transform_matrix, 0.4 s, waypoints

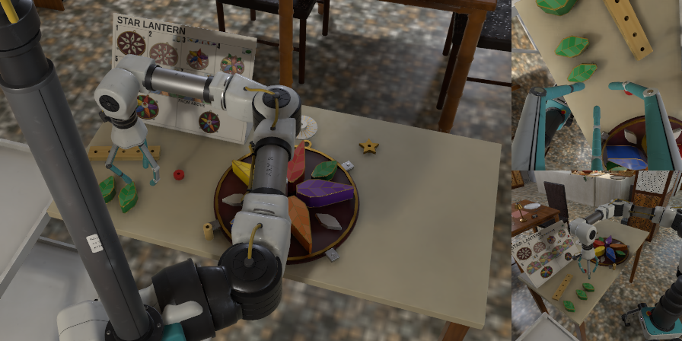R 585 -90 92, 0 0 -100, 4 -100 0, 55, tips 0 -34 199, 29 17 200, -30 17 200. Base. Camera -441 -75 1304, 60 -19 -78, -34 -94 -4
matrix: 0.999 0.042 -0.004 0.585 0.042 -0.999 -0.005 -0.090 -0.005 0.005 -1.000 0.092; gripper: 0.055; thumb: 0.000 -0.034 0.199; index: 0.029 0.017 0.200; middle: -0.030 0.017 0.200
base: 0.000 0.000 0.000

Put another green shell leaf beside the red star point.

matrix: 0.883 0.470 0.001 0.593 0.470 -0.883 0.001 -0.036 0.002 -0.001 -1.000 0.054; gripper: 0.056; thumb: 0.000 -0.035 0.199; index: 0.030 0.018 0.200
